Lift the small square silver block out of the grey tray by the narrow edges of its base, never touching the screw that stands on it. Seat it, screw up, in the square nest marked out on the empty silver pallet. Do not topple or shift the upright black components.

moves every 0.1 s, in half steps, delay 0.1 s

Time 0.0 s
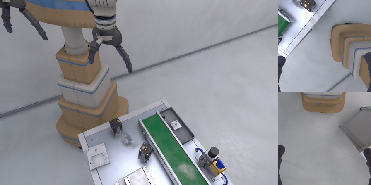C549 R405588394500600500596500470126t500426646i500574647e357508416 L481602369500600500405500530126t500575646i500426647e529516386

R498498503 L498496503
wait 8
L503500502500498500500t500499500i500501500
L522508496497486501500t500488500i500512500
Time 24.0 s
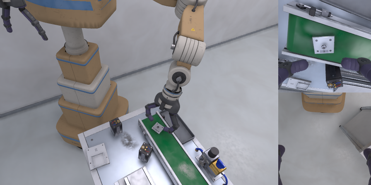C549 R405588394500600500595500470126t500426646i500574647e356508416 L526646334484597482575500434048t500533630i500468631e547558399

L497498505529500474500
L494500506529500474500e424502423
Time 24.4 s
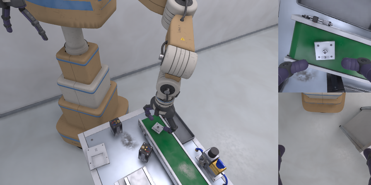C549 R405588394500600500595500470126t500426646i500574647e356508416 L526646335501600502575501434048t500533630i500468631e535560385

L498496503527498474500
L500490500516500479500
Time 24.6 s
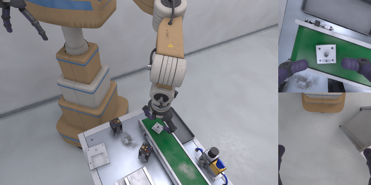C549 R405588394500600500595500470126t500426646i500574647e357508416 L526646336510599513575501434048t500533630i500468631e526558377

hold
hold
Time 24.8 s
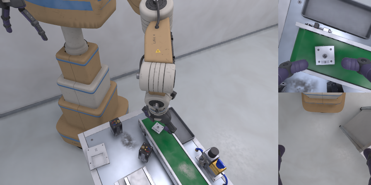C549 R405588393500600500596500470126t500426646i500574647e357508416 L527645336515597518575500434048t500533630i500468631e517557372

L499498504
hold
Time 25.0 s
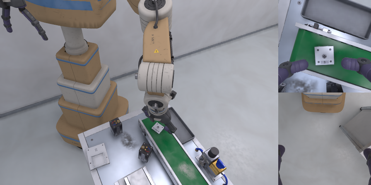C549 R405588394500600500596500470126t500426646i500574647e357508416 L527645336516597518575500434048t500533630i500468631e516557372

hold
hold
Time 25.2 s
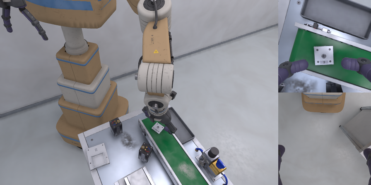C549 R405588394500600500595500470126t500426646i500574647e357508416 L527645335516597518575500434048t500533630i500468631e515557371

hold
L499496509
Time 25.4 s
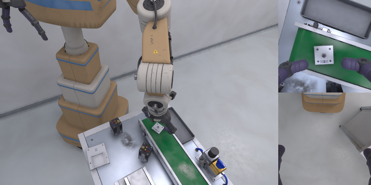C549 R405588394500600500595500470126t500426646i500574647e357508416 L527645335516597518575500434048t500533630i500468631e515557371

hold
L499496509
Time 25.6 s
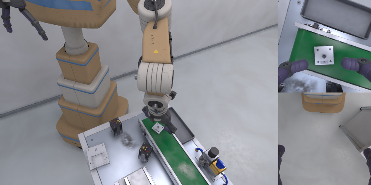C549 R405588394500600500595500470126t500426646i500574647e357508416 L527645336516597518575500434048t500533630i500468631e516557371

hold
hold
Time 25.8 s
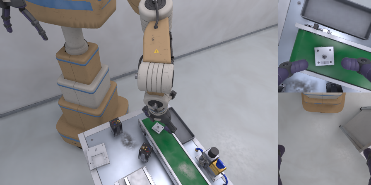C549 R405588394500600500596500470126t500426646i500574647e357508416 L527645336516597518575500434048t500533630i500468631e516557372

L497512508500498500500e486504493
L499526509e479510491
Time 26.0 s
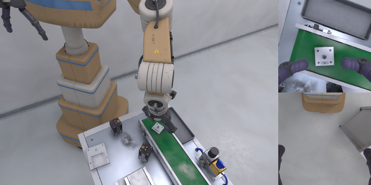C549 R405588394500600500595500470126t500426646i500574647e357508416 L527646336516597518575500434048t500533630i500468631e516557372

L500528507e478516493
L500524507500498500500e480518494
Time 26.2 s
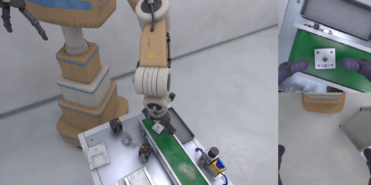C549 R405588394500600500595500470126t500426646i500574647e357507416 L527649336516597518576500435048t500533630i500468631e515558371

L498516506
L499508504500500500500
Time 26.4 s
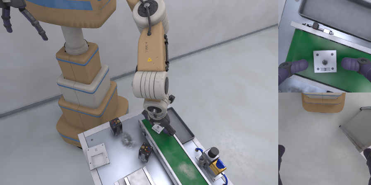C549 R405588394500600500596500470126t500426646i500574647e357508416 L527653337516597519576500435048t500533630i500468631e513559371

L497502505
hold
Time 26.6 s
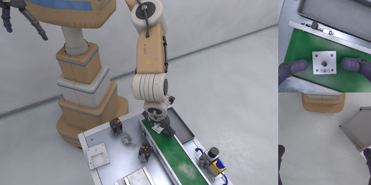C549 R405588394500600500595500470126t500426646i500574647e357508416 L527653336516597519576500435048t500533630i500468631e512560370

L498496506
hold
Lt500495500i500506500
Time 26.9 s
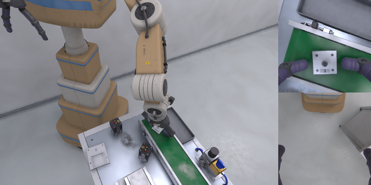C549 R405588394500600500595500470126t500426646i500574647e357508416 L527654336516597519576500435048t500533630i500468631e512561370

Lt500489500i500512500
hold
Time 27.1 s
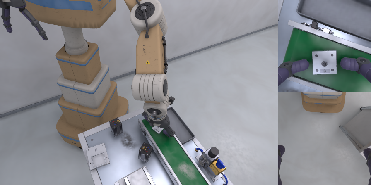C549 R405588394500600500595500470126t500426646i500574647e357508416 L527654336516597519576500435043t500530630i500471631e512561370

Lt500495500i500505500
Lt500501499i500502499
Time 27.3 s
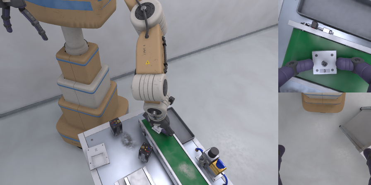C549 R405588394500600500595500470126t500426646i500574647e357508416 L527654336516597519576500435032t500525631i500476631e512561370

Lt500499497i500506497
L497494508t500499498
L495482511t500496499i500506498
